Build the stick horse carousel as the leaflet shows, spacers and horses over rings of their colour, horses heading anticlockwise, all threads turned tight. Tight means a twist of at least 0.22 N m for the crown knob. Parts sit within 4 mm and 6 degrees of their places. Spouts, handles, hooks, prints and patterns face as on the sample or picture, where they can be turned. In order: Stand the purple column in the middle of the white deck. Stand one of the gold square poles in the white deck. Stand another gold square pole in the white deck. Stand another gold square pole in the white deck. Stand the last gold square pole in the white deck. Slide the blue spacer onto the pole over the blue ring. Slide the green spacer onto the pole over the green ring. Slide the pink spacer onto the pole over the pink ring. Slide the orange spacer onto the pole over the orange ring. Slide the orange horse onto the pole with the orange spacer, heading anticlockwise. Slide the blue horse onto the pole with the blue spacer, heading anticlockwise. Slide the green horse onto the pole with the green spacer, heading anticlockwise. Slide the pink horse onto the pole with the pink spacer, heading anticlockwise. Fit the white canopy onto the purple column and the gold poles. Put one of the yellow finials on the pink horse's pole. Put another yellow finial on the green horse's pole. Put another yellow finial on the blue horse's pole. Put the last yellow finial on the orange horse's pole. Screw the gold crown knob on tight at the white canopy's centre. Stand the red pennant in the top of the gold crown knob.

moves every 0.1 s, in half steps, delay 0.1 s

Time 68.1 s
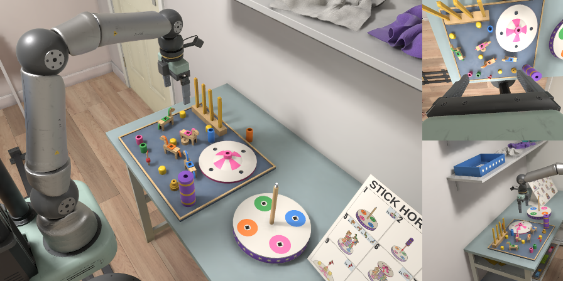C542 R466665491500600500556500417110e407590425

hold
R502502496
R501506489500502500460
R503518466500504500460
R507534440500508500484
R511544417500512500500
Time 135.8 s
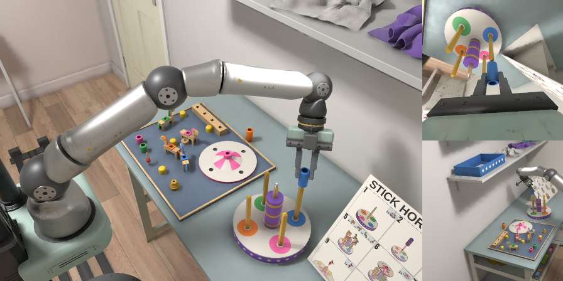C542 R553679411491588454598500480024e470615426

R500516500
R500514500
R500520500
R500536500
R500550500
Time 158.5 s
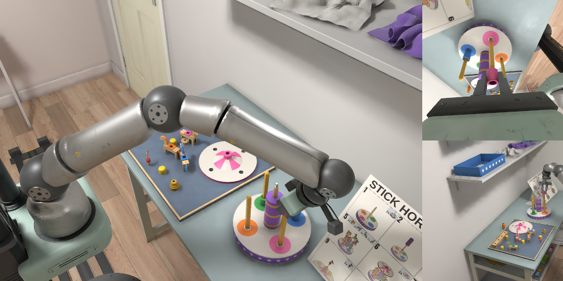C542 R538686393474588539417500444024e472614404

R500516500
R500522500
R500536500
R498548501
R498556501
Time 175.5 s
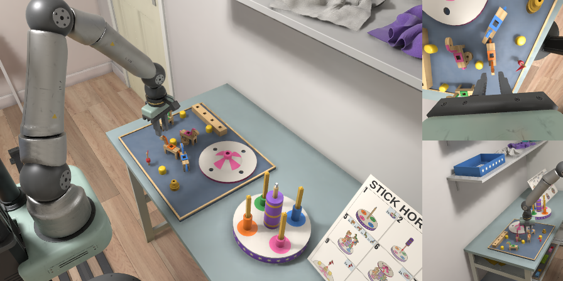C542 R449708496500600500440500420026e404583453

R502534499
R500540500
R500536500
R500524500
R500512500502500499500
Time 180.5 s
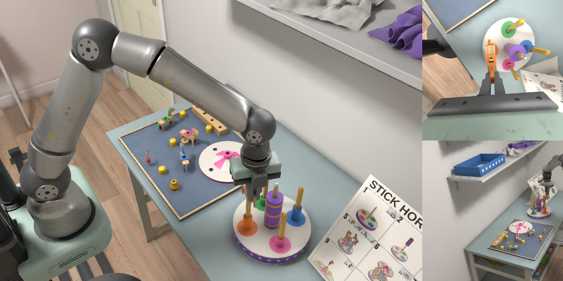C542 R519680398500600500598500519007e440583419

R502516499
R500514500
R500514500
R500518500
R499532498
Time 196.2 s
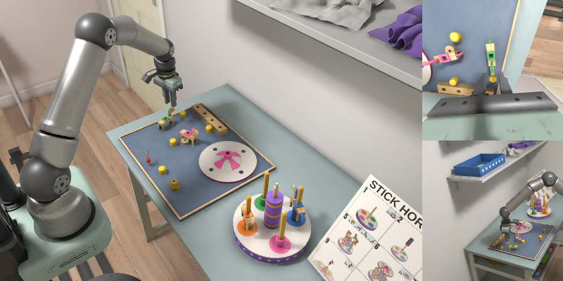C542 R453708538500600500426500567026e423600468

R502542499
R500536500
R497524500
R500510500
R500504500
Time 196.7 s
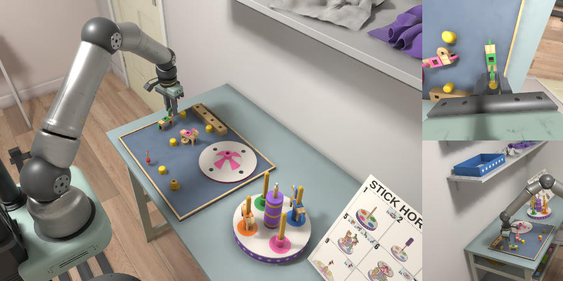C542 R453717538500600500426500567026e425605471

hold
R500500500500500500474
hold
hold
hold
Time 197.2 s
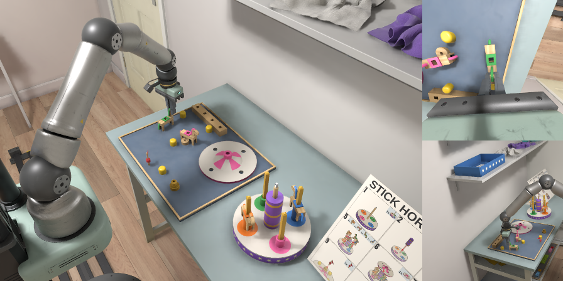C542 R453718538500600500426500567007e425605471

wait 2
R500496500
R502490499
R507474489500510500500
R513458476500522500500
R527442454500544500500
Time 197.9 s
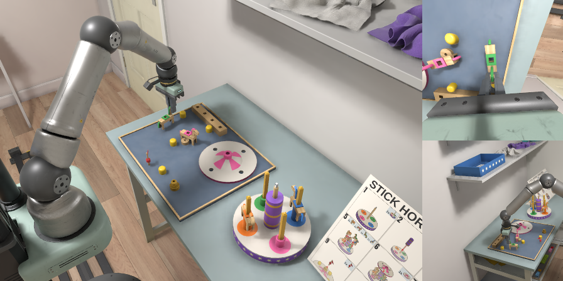C542 R454714536500600500430500571007e425603470

R541436434500562500500e483450455
R548432423500574500500e481448450
R551430418498580501500e483452449
R554432415498582501500
R552432416500582500500
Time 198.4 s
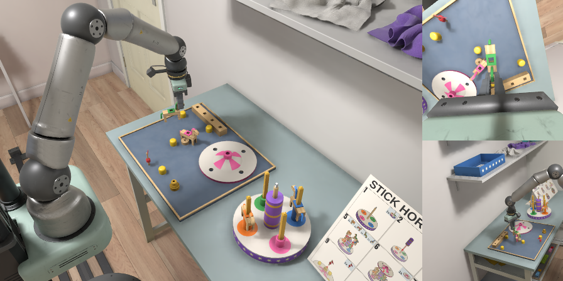C542 R466696517500600500487500599007e420590457

R552432416500582500500
R551434415498582501500
R552440416498582501500
R552446416497582500500
R552462416498582501500
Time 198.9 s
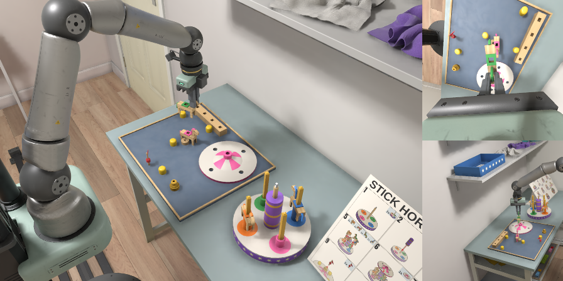C542 R481678493500600500561500579007e417581443

R552480416500582500500e500494484
R554498415500582500500
R550506416500580500500
R553510414497582500500
R552510416497582500500
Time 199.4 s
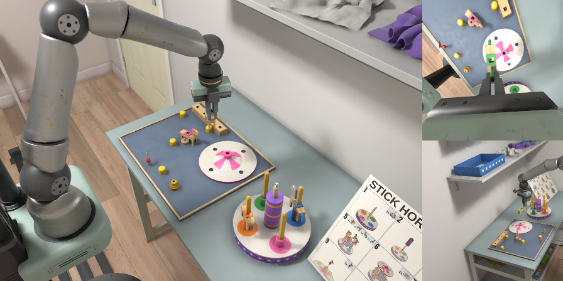C542 R495675470500600501599500513007e418579438

R552512416500582500500
R552512416502582499500e528514508
R554510415499582498500
R552510416499580498500
R551510415500582500500
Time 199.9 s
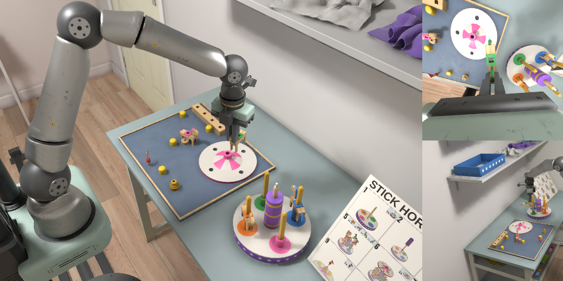C542 R510678447500600500579500438007e426583440

R551510418500580500500
R547510426500572500500
R538508437500560500500e538526507
R525504461500538500500
R513502484499518498500
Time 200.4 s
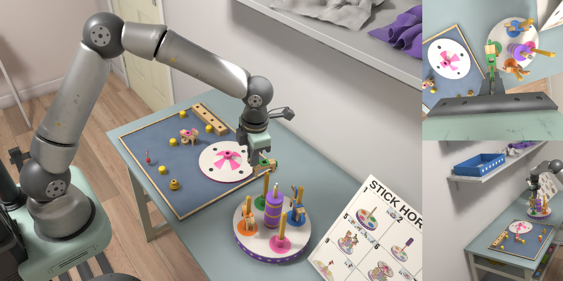C542 R522680427500600500524500403007e438589441

R504502492
R500502497500502500500
hold
hold
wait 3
R500506500
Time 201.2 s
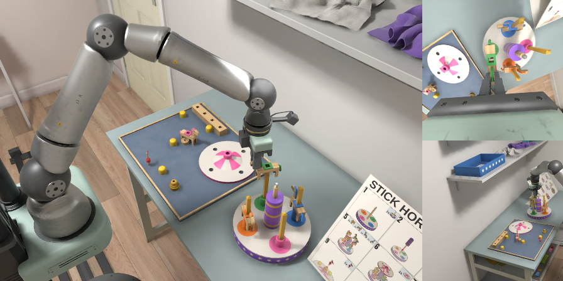C542 R523681426500600500519500402007e439591441

R500514500
R502516499
R502514499
R500514500
R500516500
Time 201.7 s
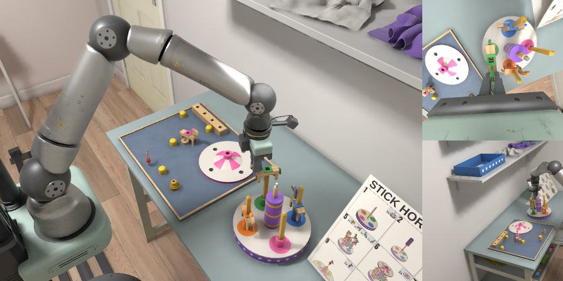C542 R523684426500600500519500402007e440591442

R500528500
R500542500
R500554503
R500558500
R500558500
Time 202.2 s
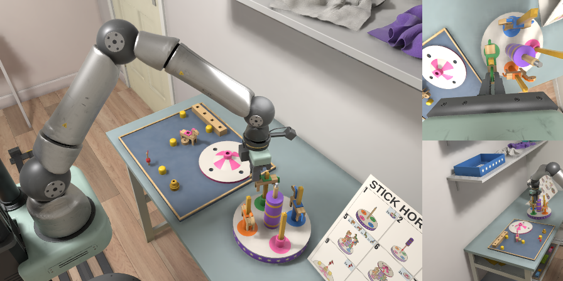C542 R523695426500600500519500402007e443594443

R500556500e520524512
R500552500e520524512
R500546500e516520507
R500532500
R500518500
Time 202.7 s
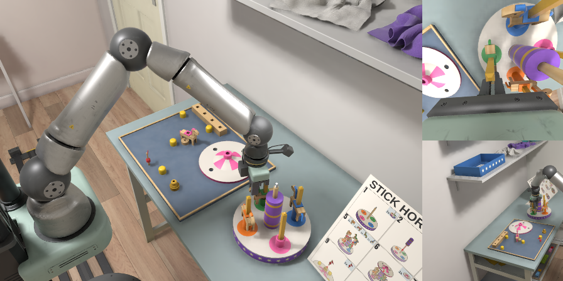C542 R523709426500600500519500402007e449600445

hold
hold
hold
R500500500500500500514
hold
hold
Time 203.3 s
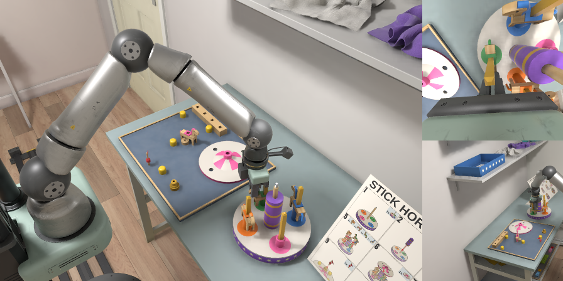C542 R523710426500600500519500402007e450601445

hold
hold
R500488500
R500472500
R498454501
R495444507500502500505
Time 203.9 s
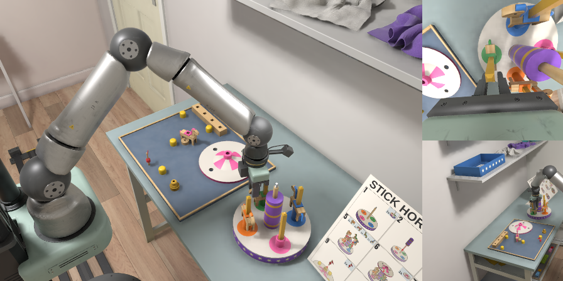C542 R523707426500600500519500402021e449600445

R483458530500508500500
R470482554500516500500
R455498580500524500500e452490543
R442502599500530500500e442494552
R437508608500532500500e439496552
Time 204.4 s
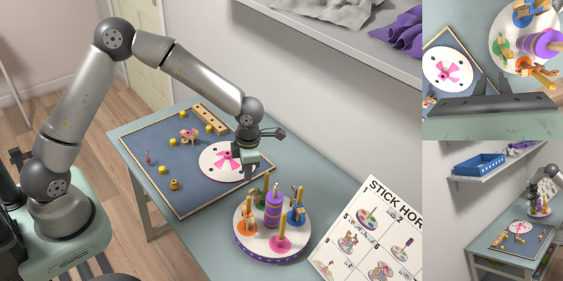C542 R517699437501600500508500400026e439595449

R437512608501532502500e440502550
R437514608501532502500
R435516610498532501500
R437516608500534500500
R438516610500534500500
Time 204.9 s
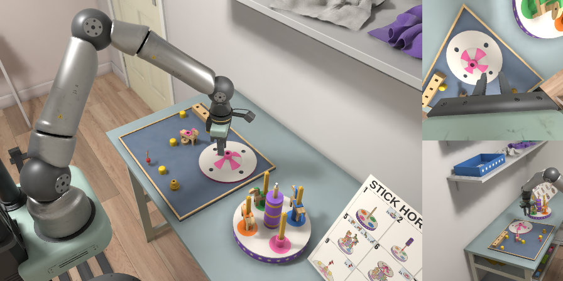C542 R499702467500600500477500403026e422595463

R437516608501532502500e443524548
R438516607501532502500
R445516596500530500500
R453514581500524500500
R469510553501516502500
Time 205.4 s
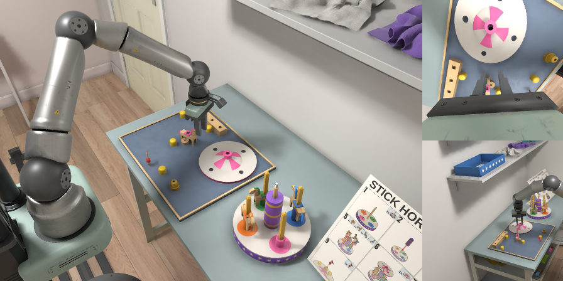C542 R482706496500600500449500414026e407602475

R485504526
R495502510502502499500
hold
R498500501
hold
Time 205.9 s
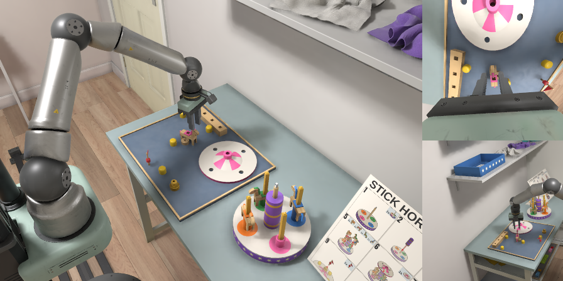C542 R478708503501600500442500418026e403604478

hold
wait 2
R502510499498502501500
R502520499
R502534499
R499540498e507520515
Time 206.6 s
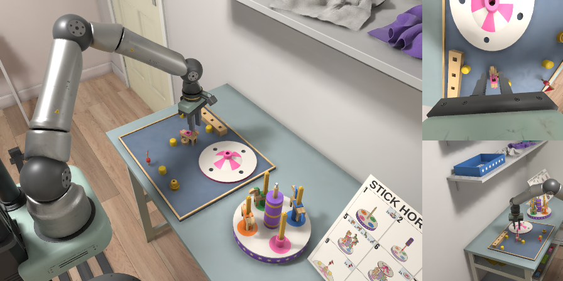C542 R478710503500600500442500419026e404605478

R500536500e506518513
R500526500e506512508
R502512499e505506503
Re501502502
hold
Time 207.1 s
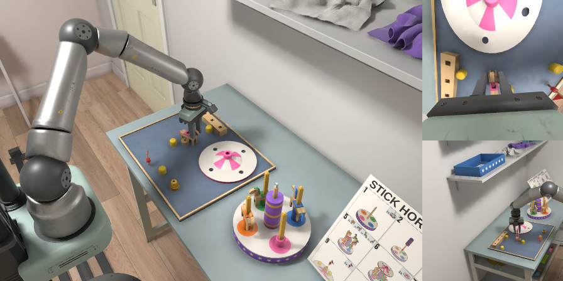C542 R478718503500600499442499419026e406609481

hold
R500500500501500502474
hold
hold
hold
hold
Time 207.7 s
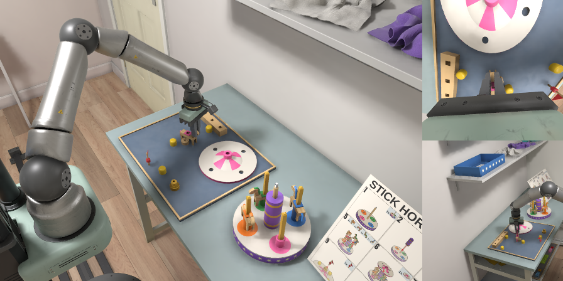C542 R478718503499600500442500419007e406609481

hold
R500496500
R500488500
R502472499
R507454496500498500500
R526440484500494500500
R549434469500490500500e520478478
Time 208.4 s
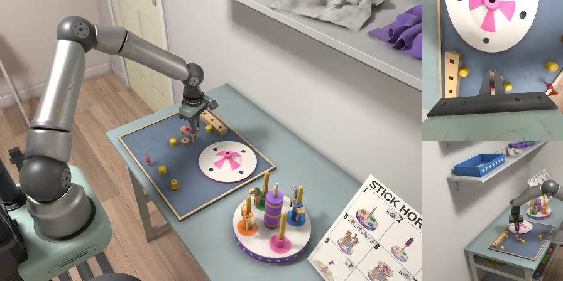C542 R478713503499600500442500419007e405606479

R573432454500486500500
R584436445500484500500
R592438438500484500500
R590440437500482500500
R587440432500482500500e558496469
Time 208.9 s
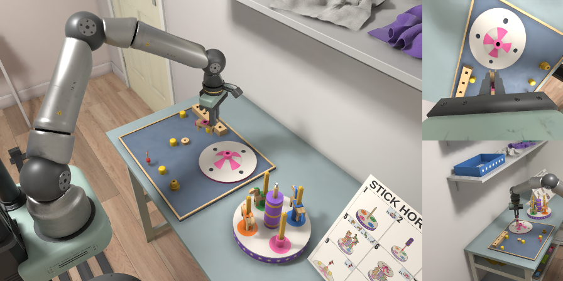C542 R498694490499600500453500412007e417600471

R584438429500482500500e557500468
R581440426500482500500
R578446421500480500500
R574458411500480500500
R570472407500480500500
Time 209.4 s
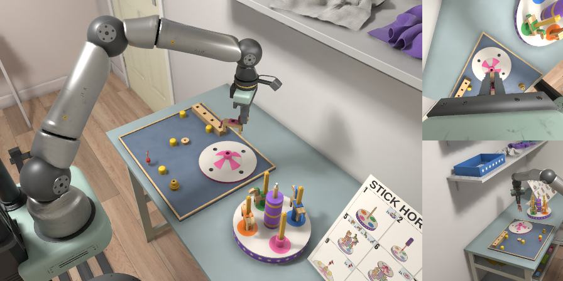C542 R519679472499600500468500405007e434600461

R564486399500480500500e556510458
R556496395500478500500e552512459
R549500391500478500500e548510452
R543502383499480498500e544508447
R536500381499480498500e540504445
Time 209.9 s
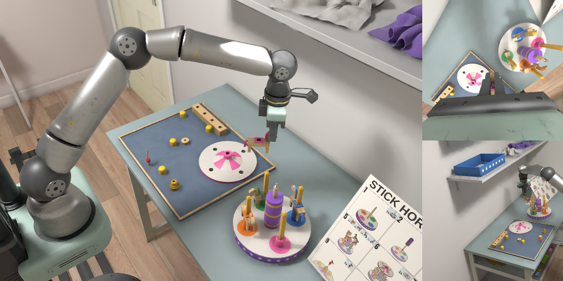C542 R538673442498600500490500401007e449602448

R529500379500478500500e539504444
R525500377500480500500e536506441
R520502378500480500500e533508440
R515512388500482500500e530512446
R511528404500486500500
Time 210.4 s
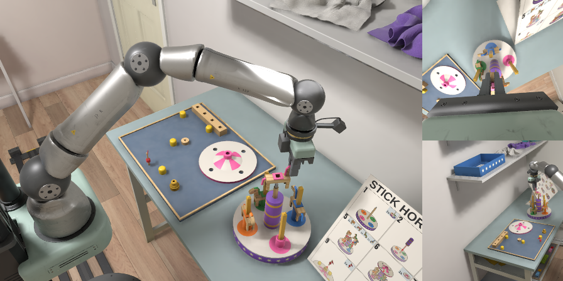C542 R545674412499600500507500400007e460604432

R508530438500490500500
R504524471499494498500
R502514490
R500508497
R500504497
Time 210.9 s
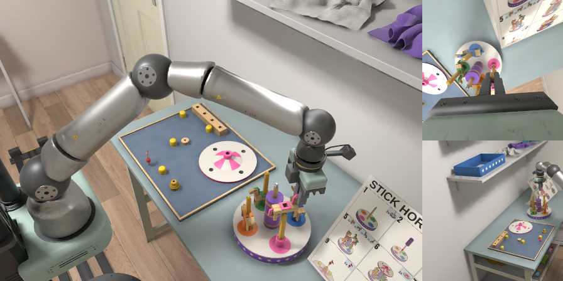C542 R548680394499600500518500402007e464607425

hold
hold
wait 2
R500508500
R501516502502500499500
R501516502
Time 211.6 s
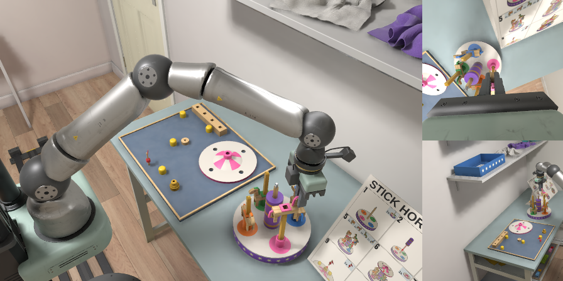C542 R548682393499600500518500402007e464607425

R500514500
R500514500
R500516500
R500526500
R502540499
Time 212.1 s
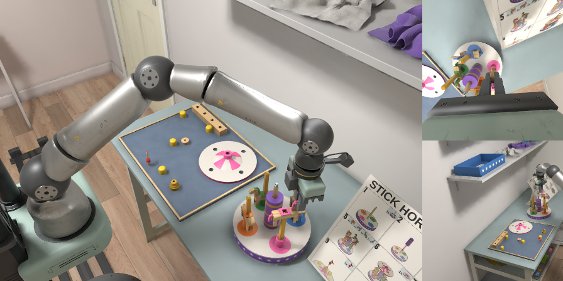C542 R548686393500600500518500402007e465608425

R502552499
R502558499
R502560499
R500558500e515526508
R498554501
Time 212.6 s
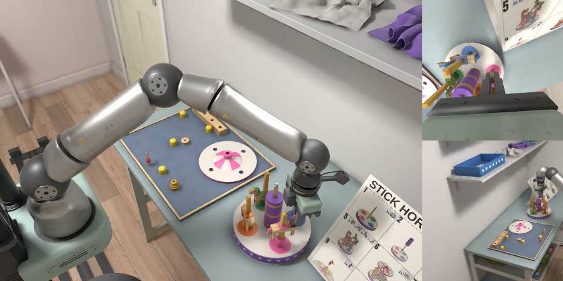C542 R548701393499600500518500402007e468613425

R500546500
R499532498
R500518500
R501508502
hold
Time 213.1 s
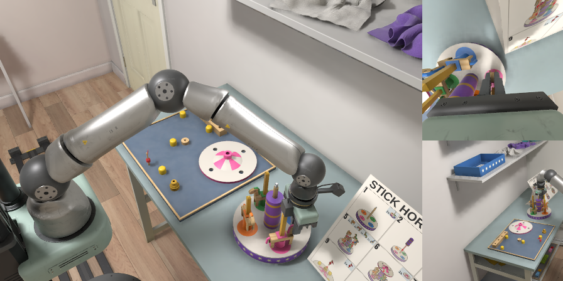C542 R548710393499600500518500402007e471617426

R500502500
hold
R500502500500500500514
R500500500
hold
hold
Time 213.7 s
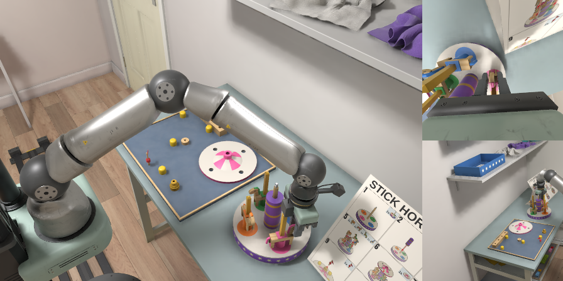C542 R548710393499600500518500402021e471618426

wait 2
R500490500
R500476500
R500448503
R499424511500500500525
R494420534500498500500
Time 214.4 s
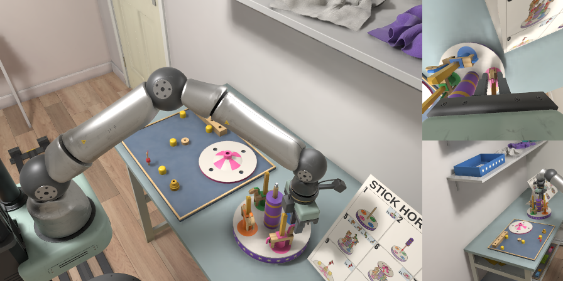C542 R548704393499600500518500402021e470615426

R491434560
R487460590500496500500e468478548
R481484610500494500500
R474498621500494500500
R470502620500496500500
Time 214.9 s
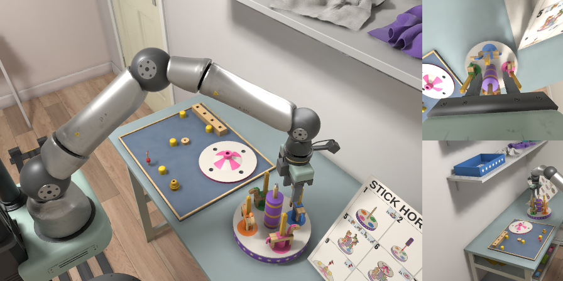C542 R545690413500600500521500402046e461607435

R465510616500496500500
R458520614501494502500e460494555
R451534607501494502500e460498555
R446546600500496500500e460498552
R441552594500496500500e459500548
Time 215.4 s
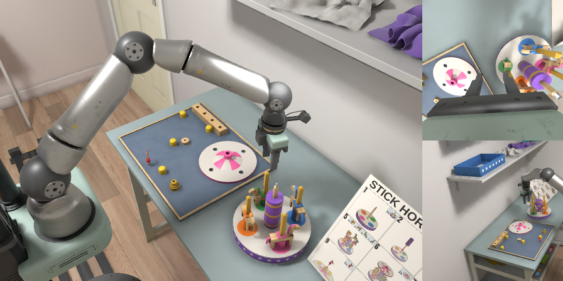C542 R534694444499600500526500403046e450604450

R436556591500494500500e459502545
R431556589500494500500e460502542
R429554583502496499500e458502540
R430550578502496499500e461506538
R438544566500496500500e465506532
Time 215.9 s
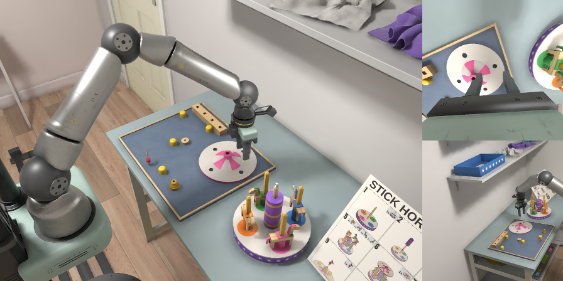C542 R516709469500600500530500405046e438605462

R458528543
R480514522
R494506508
R497502503
R498500501
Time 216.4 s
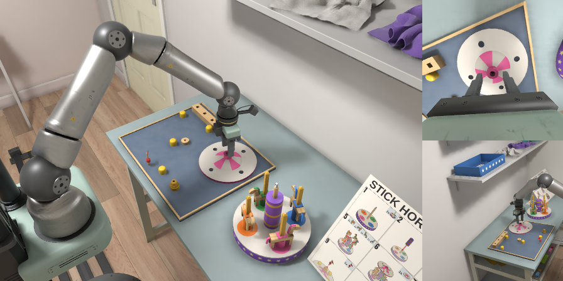C542 R506716479500600500531500405046e433606468

hold
hold
hold
R500500500500498500500
hold
hold
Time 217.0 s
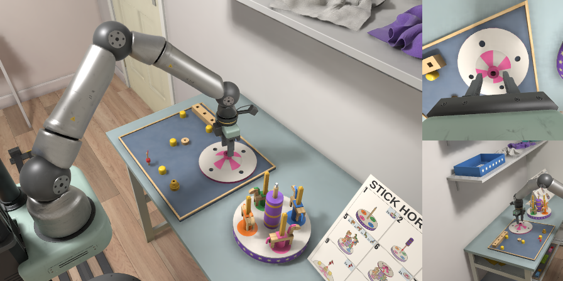C542 R506716480500600500532500405046e433606468

R500504497
R500512497
R500524497500502500500
R500530500
R500526500
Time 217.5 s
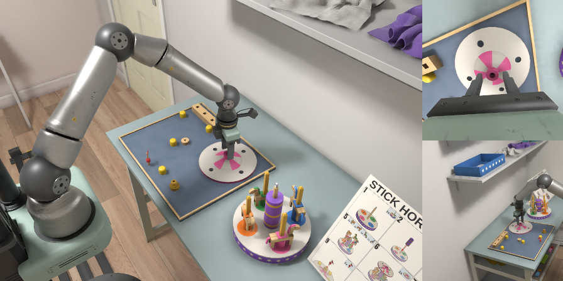C542 R506719479500600500532500405046e434607468

R500516500
R502508499
hold
hold
R500498500500500500460
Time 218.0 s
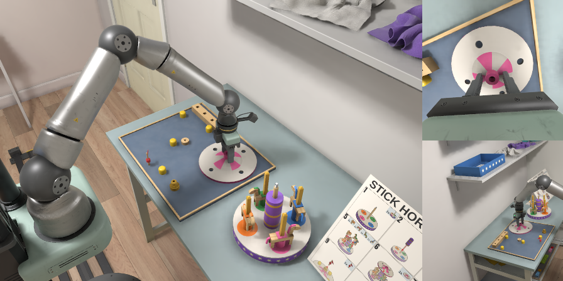C542 R506723479500600500532500405046e435609469

R500498500500500500460
R500500500500500500469
hold
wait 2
R500490500
R500478500
